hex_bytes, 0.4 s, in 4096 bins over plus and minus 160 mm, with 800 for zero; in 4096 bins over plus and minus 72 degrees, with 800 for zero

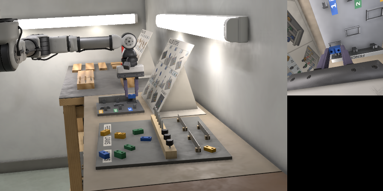R -68 352 1705, 0 100 0, -99 1 -13, 31. Base. Camera 404, -1 21 98, 100 5 0

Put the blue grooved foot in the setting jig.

8058128878008007F1FFF800800800
